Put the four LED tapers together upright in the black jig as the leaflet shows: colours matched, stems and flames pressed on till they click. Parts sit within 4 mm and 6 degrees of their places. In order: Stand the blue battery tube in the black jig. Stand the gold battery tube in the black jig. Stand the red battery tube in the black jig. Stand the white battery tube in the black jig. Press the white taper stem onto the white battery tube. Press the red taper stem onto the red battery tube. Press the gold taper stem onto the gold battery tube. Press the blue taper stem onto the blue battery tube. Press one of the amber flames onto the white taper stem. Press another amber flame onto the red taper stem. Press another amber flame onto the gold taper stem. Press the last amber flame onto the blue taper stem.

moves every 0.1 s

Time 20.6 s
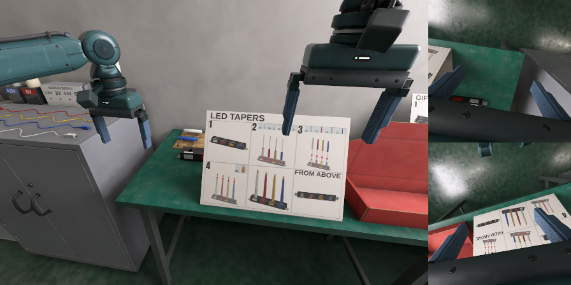C530 R546531316500600500403500524110e598489263 L445555351500600499403500524110e394511298 E513530

hold
E510507
E536523
E569545
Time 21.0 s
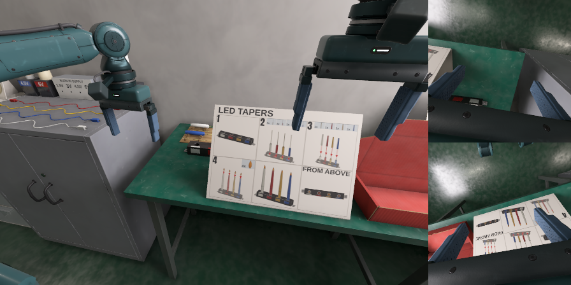C533 R552530313500600500405500531110e600488256 L454554355500600499405500531110e399510306 E517533

E597563
E608570
E597563
E567543
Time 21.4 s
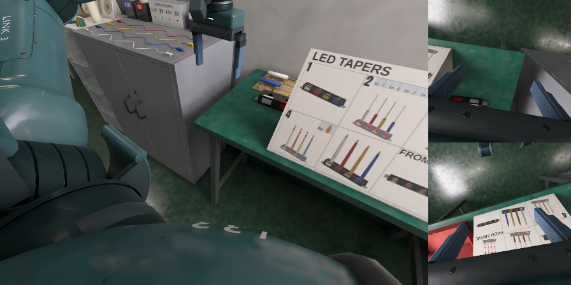C548 R581525288500600500426500567110e602483217 L509550367500600499426500567110e439505344 E541549

hold
hold
hold
hold
hold
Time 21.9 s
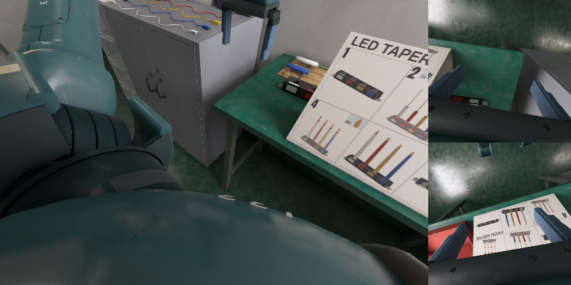C551 R586524282500600500431500573110e601482210 L520549367499600499431500573110e448504350 E546552

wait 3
L502502501500500499500
L505505502500501498500
L508509503501502496500
L510511504502503495500
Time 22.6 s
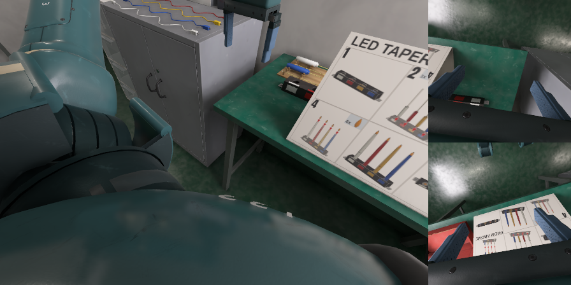C551 R586524282500600500431500573110e601482210 L522551367502600500432502574110e448505350 E546552

L513513505502503493500
L516516506502504492500e500513505
L518518506502504491500e499516505
L520520507503505489500e499517505
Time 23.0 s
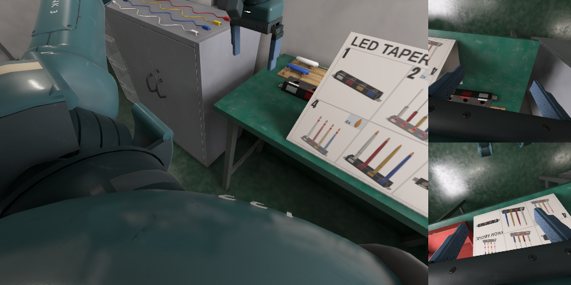C551 R586524282500600500431500573110e601482210 L528557370513599502437507577110e448510352 E546552

L522520507503505488500e497517504
L523521507504506487500e496518504
L524521508505506485500e496520504
L524521508506506484500e494521503
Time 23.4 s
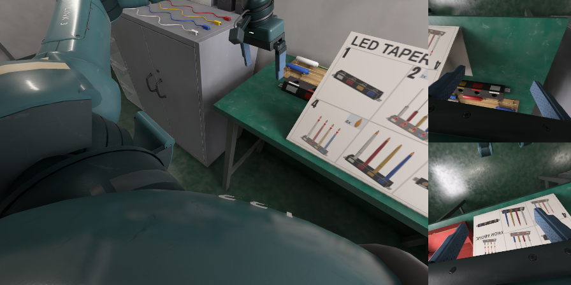C551 R585524282500600500431500573110e600482210 L538566372532595505445514583110e447518354 E546552

L524520507507507483500e493522502
L523518507508507482500e492523501
L522515507509507481500e491523500
L520513506510507481500e490522499
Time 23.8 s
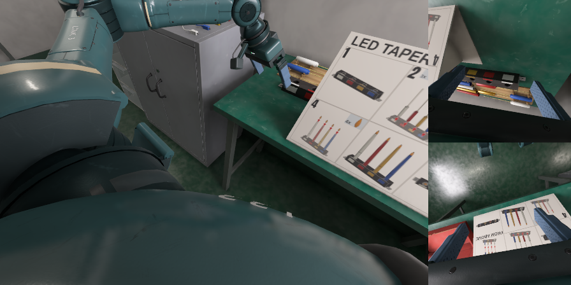C551 R586524282500600500431500573110e601482210 L548574375556582511458517589110e443527354 E546552

L518509504511508480500e488522498
L516504504513508479500e486519497
Re500502500 L515496502517509479500e487516495
L516485498522512479500
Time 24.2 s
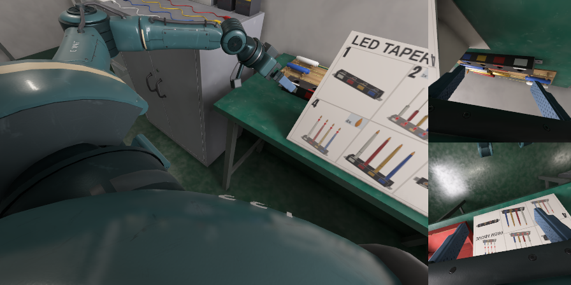C551 R586524282500600500431500573110e600482210 L554576377576563515471512595110e439534353 E546552

L517473493527515478500
L515463490533516477500
L508453487538517477500
L498448485542516478500
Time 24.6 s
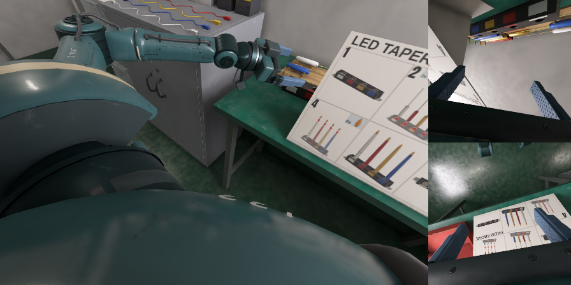C551 R586524282500600500431500573110e601482210 L561561373596523514493470595110e435537351 E546552

L488449485543515481500e482498491
L480456484542514484500
L475464480542514487500
L472474476542514490500
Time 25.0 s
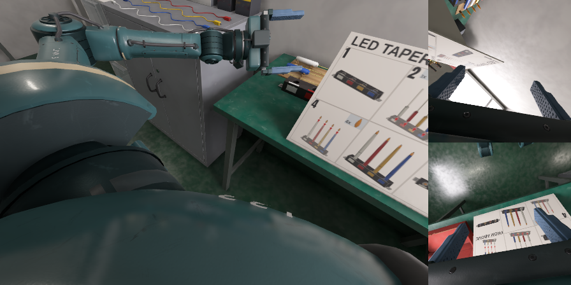C551 R586524282500600500431500573110e601482210 L553542366600494498496421561110e426536348 E546552

L470484472542515494500
L469495470541516497500
L468506469540517500500
L466516471539517503500
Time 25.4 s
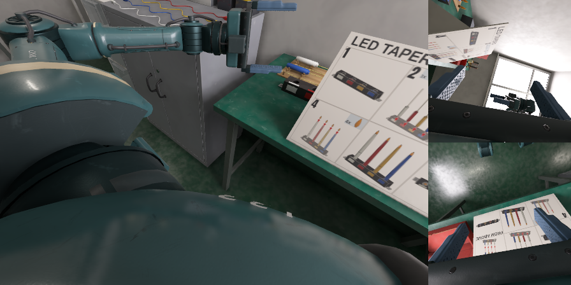C551 R586524282500600500431500573110e601482210 L540539354596497471498400506110e418534342 E546552

L463525475537517506500
L460532480535517509500
L458537486533517513500
Re500500501 L456540492532516515500e486493486
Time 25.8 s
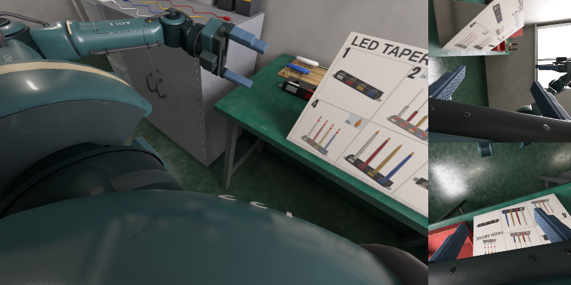C551 R586524282500600500431500573110e601482210 L523551345585527454504411455110e410533335 E546552

L453540498529515517500
L450539504527514519500
L447536510525513521500
L445533513522511522500
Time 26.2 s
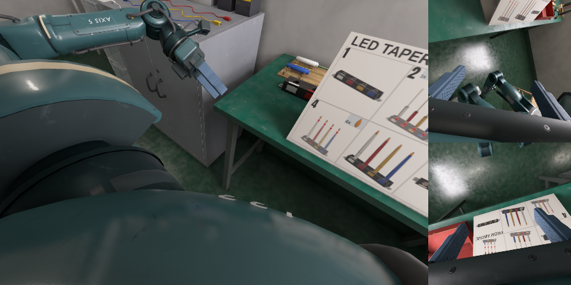C551 R586524282500600500431500573110e601482210 L502568346563565457511438422110e404530329 E546552

L445527515519509522500
L445522517517508522500e490498487
L446517517516506522500
L448512517514505521500
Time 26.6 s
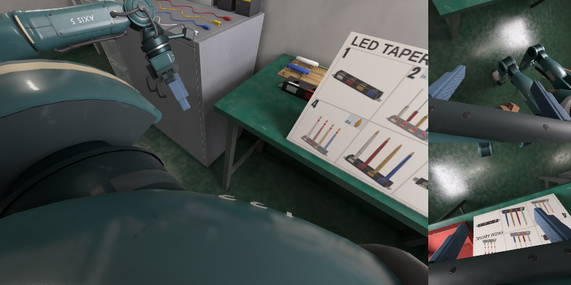C551 R586524282500600500431500573110e601482210 L479577353534590472516465408110e400528323 E546552

L451507516512504520500
L454503515510502519500e494497490
L457501513509501517500e495500491
L461498511508501516500e495501492
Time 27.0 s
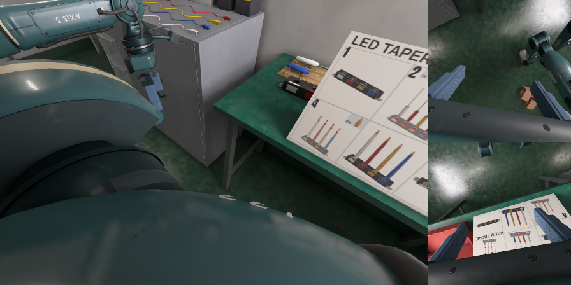C551 R586524282500600500431500573110e601482210 L461579359510598485519483403110e398526319 E546552

L466497509506501514500
L471496507505500512500
L476496505504500510500
L482496504503500508500
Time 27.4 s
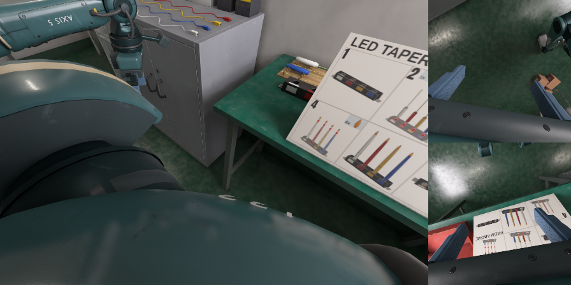C551 R586525282500600500431500573110e601482210 L446578363490599494520497402110e396526316 E546552

L487497503502499506500
L492498502
L497499500501500501500
hold
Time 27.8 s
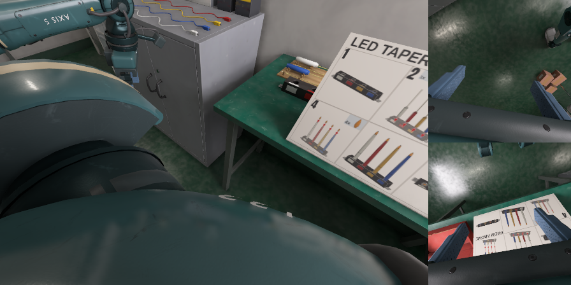C551 R586524282500600500431500573110e601482210 L443577364485599497521500402110e396525315 E546552

hold
hold
B501500498
B505502490
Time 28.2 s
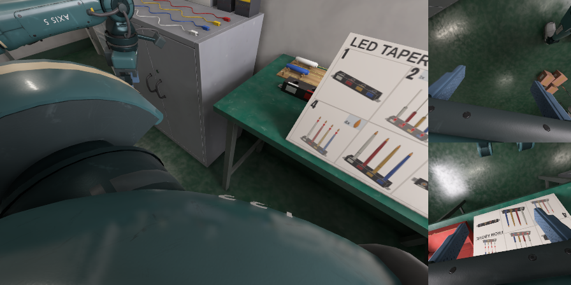C551 R586524282500600500431500573110e601482210 L443577364485599497520500402110e395525314 E546552

B511505477
B519508463
B525511451
B531513440
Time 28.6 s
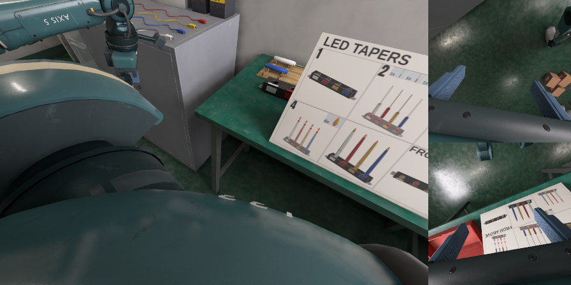C551 R586524282500600500431500573110e601482210 L443577364485599497520500402110e393525311 E546552

B535514432
B538514426
B539515423
L500500500 B540515422
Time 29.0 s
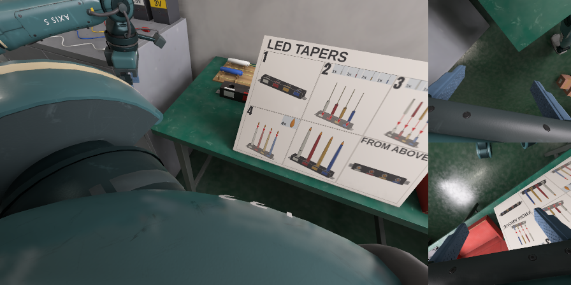C551 R586524282500600500431500573110e601482210 L443577364485599497520500402110e393525310 E546552

B539514424
B536513429
B532513436
B527511446
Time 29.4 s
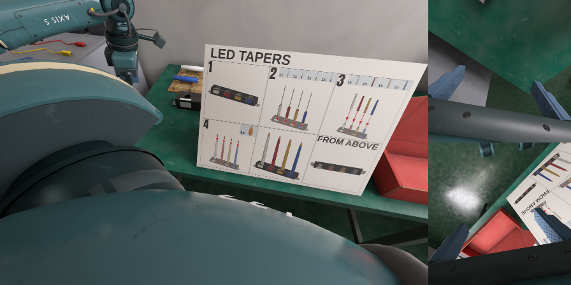C551 R586525282500600500431500573110e601482210 L443577364485599497520500402110e393525311 E546552

L499500500500500500500 B522509457
B515506470
B508504483
hold
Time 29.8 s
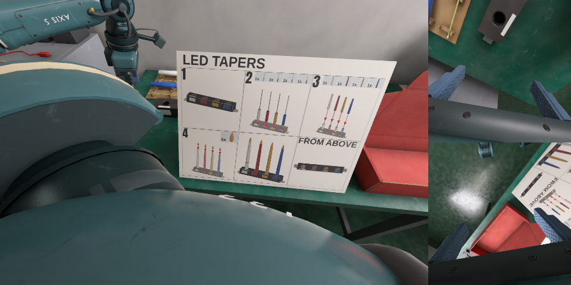C551 R586525282500600500431500573110e601482210 L443577364484599497520500402110e396525315 E546552

hold
hold
hold
hold
R497501503500501501500 L501504503500501500460
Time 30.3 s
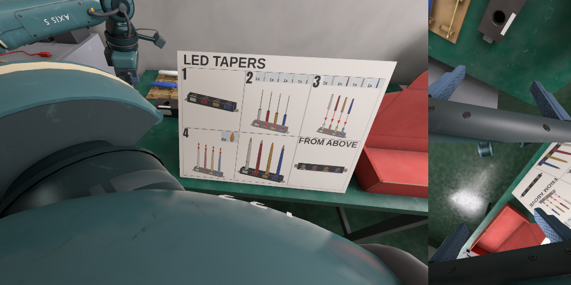C551 R586524282500600500431500573110e601482210 L443577364485599497520500402110e396525315 E546552

R494503507500504502500 L502510508501502500460
R490504511499507504500 L502517517503505501460
R488504513499511505500 L502522527504508502460
R486503515499514507500 L503524537505512506460
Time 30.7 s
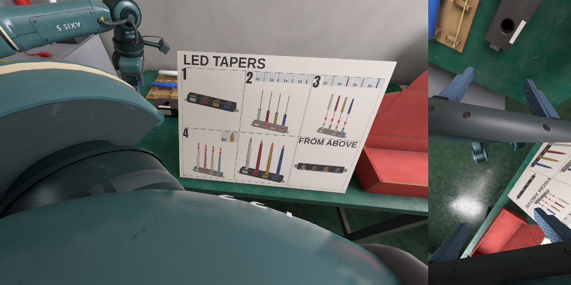C551 R582526286495600499439498579110e600482214 L443584371483599501514503401079e398526319 E546552

R485503516499516508500 L506522544505513509460
R485502517499517509500 L510516548503512512464
R485501516499518509500e495499512 L514510550501510515500
R485501516498517508500 L518505548499508517500
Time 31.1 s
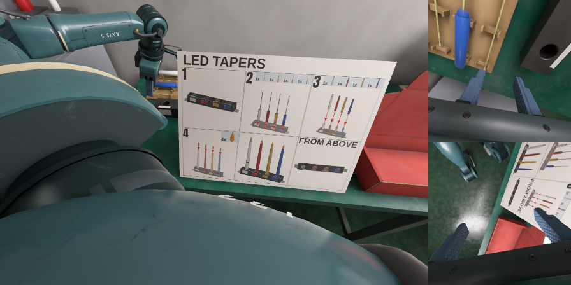C551 R576527293483598500461493592110e598483219 L447591390468594509495508400043e410531335 E546552

R485501517499517508500 L519501543497505518500
R484502518499517508500 L518498534497503516500
R484501518498518508500 L516496526498502514500
R483500519498518508500 L511495517498501510500
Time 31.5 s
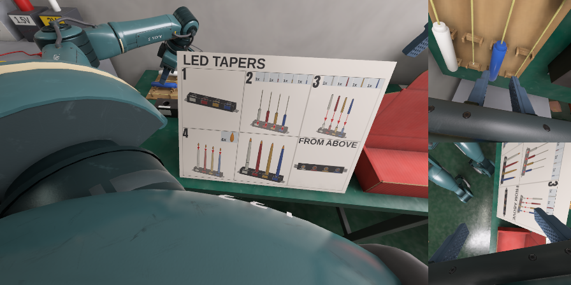C551 R569527301472596504486492599110e596484225 L455591405448585507489502401034e429540349 E546552

R483500519499517508500 L508495510499500507500
R483501520499517508500e493499510
R482500520499517508500
R481499521499517508500
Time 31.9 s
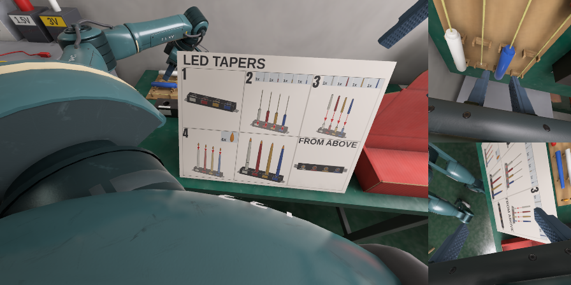C551 R562527309463592510512494599110e594483229 L457590407443582507489500401034e435541351 E546552

R481500521499517508500
R482501521499518508500
R482500521499518508500
R482499521499517509500
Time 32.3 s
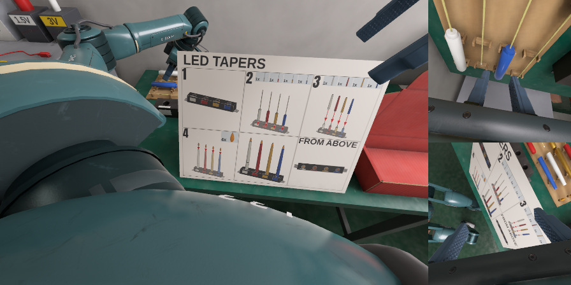C551 R554527318456588519537499593110e591484233 L457590407443582507489500401034e434541351 E546552

R482499521500517509500e492498507
R482500521500517508500
R482499520500517508500 L500499500
R483499520500517509500
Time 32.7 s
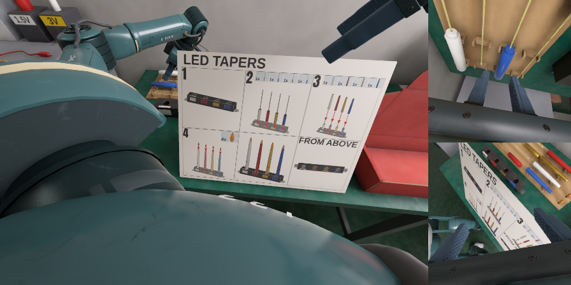C551 R547527326452583528556504582110e588483236 L457590407443582507488500401034e434541351 E546552

R483500520500517509500
R483500519500517509500
R484499519501517509500
R485499519501517509500
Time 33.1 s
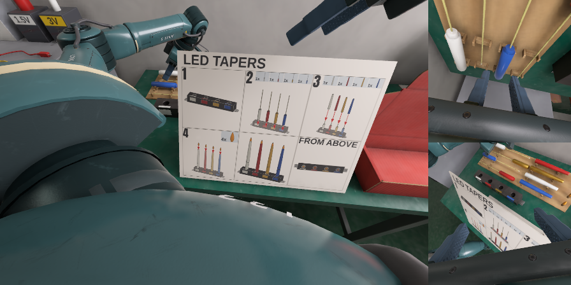C551 R540527335450576542576514564110e585482238 L457589407443582507488500401034e434541351 E546552

R486499518502517508500
R486500518503517507500e484489501
R486499518503517507500
R486500517503516506500
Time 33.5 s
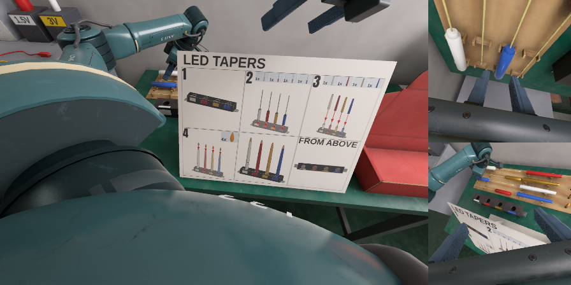C551 R534527343455569557587521544110e579479240 L457589407443582507489500401034e434541351 E546552

R488500516503514505500
R490500512502510503500
R493500509501506502500
R496500505
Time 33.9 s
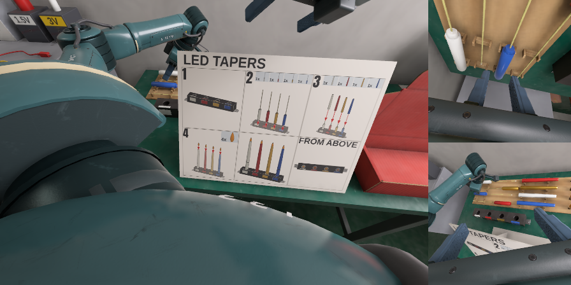C551 R530527348460565565592525531110e572476241 L457589407443582507489500401034e435541351 E546552

hold
hold
hold
L500503500
L500507499499501500500
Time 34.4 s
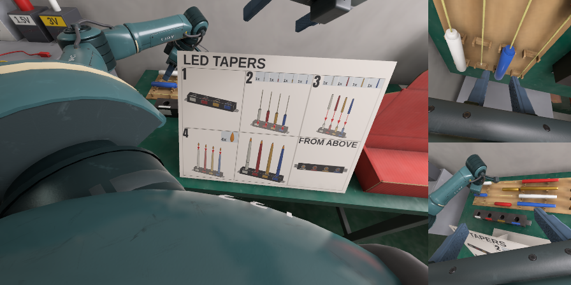C551 R529527349461565565592525530110e571476242 L457590407443582507488500401034e434541351 E546552

L499514498
L499518498
L499520498
L499519499
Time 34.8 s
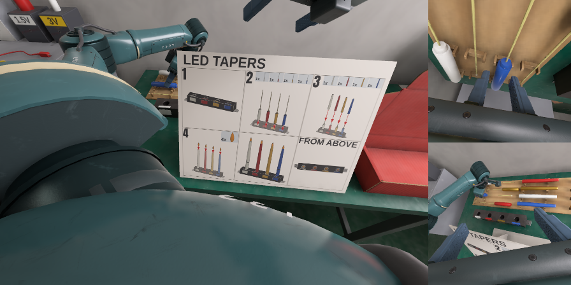C551 R529527349461565565592525530110e571476242 L456598406443582506488499401034e434543351 E546552

L499515500e502501501
L500509500e502500501
L501504500e500499500
hold
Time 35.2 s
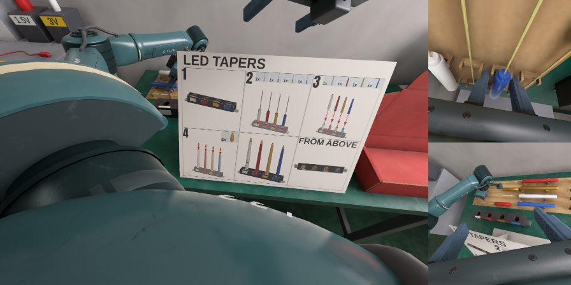C551 R529527349461565565592525530110e571476242 L456601406443582507488499401034e435543351 E546552

hold
L499500500500500500466
L500500500
L500500500
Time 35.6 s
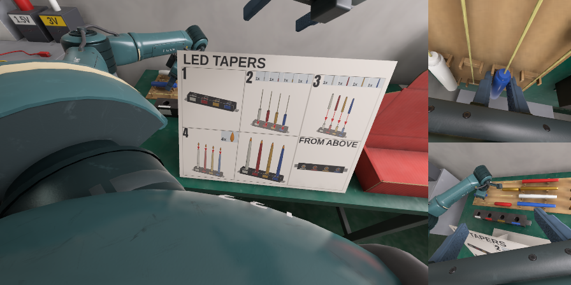C551 R529527349461565565592525530110e571476242 L456601406443582507488499401021e435543351 E546552

hold
hold
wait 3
L500494500
L500489500
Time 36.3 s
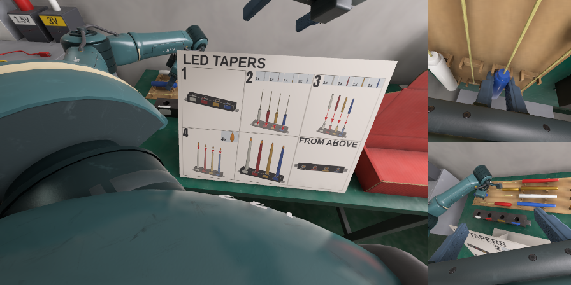C551 R529527349461565565592525530110e571476242 L456600406443582507488499401020e435542351 E546552

L501485499
L502484498500501499500
L505486496499501495500
L508488494498501491500
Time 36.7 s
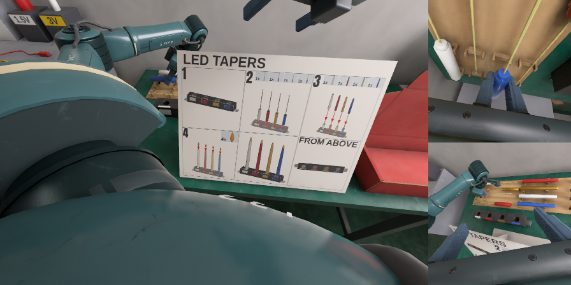C551 R529527349461565565592525530110e571476242 L457594405446584507487499401020e433541350 E546552

L513490492498502487500
L516491490498503484500
L518492489497504482500
L520492488496504481500
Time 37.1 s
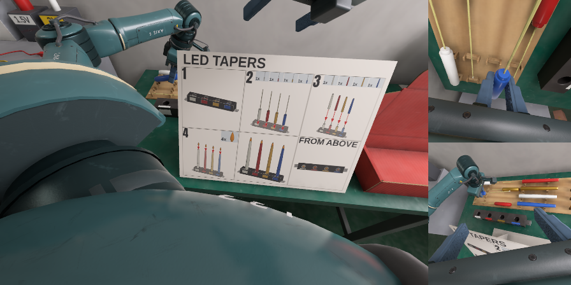C551 R529527349461565565592525530110e571476242 L464590402465594506482499402020e427538348 E546552

L522492487496503482500
L523491487496503482500
L524490487496503482500
L526490486496503481500
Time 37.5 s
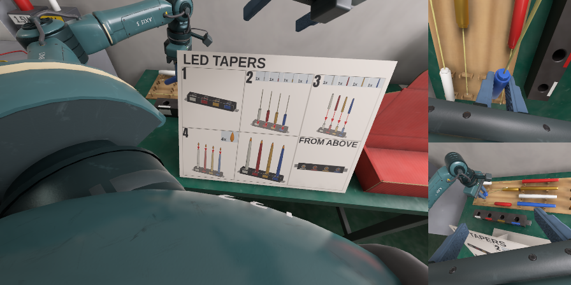C551 R529527349461565565592525530110e571476242 L473586396491600501478499403020e423536345 E546552

L527490486496503482500
L529490485496504482500
L529489484495504482500
L530489483495504482500
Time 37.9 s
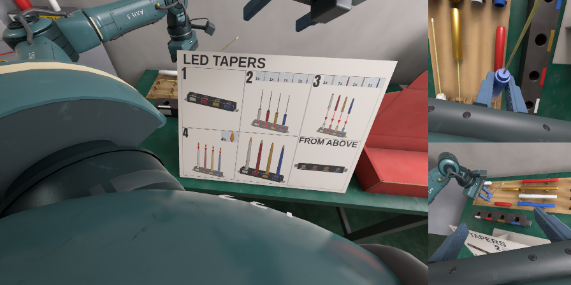C551 R529527349461565565592525530110e571476242 L485582389517598494472499404020e420535343 E546552

L531489483495503482500
L531490483495503482500
L531490483494504482500
L530490482494504482500
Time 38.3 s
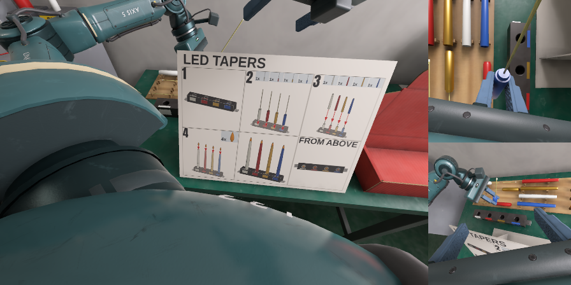C551 R529527349461565565592525530110e571476242 L498578382541590485467499405020e418535342 E546552

L529491481494504482500
L528492481494504482500
L526493482494504482500
L524494482494503483500
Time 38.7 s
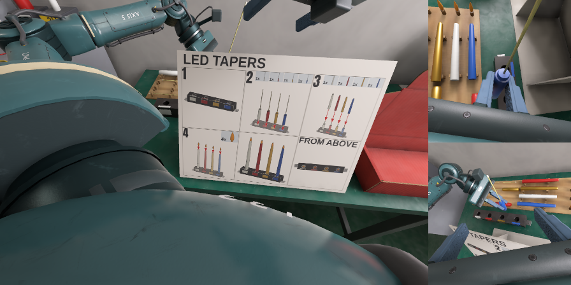C551 R529527349461565565592525530110e571476242 L510574374561575474462500408020e417535341 E546552

L520495483494503485500
L517497485495503487500
L513499488496502491500
L509500491497501494500
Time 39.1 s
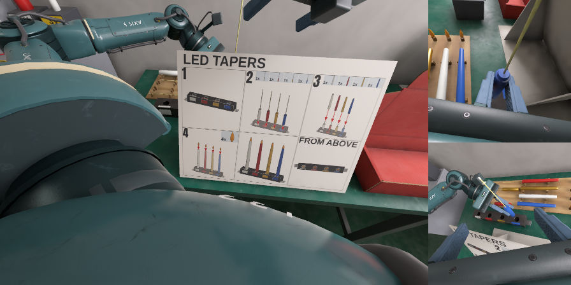C551 R529527349461565565592525530110e571476242 L517573367573560467459500409020e417535341 E546552

L504500495
L501500498
hold
hold
L501504499
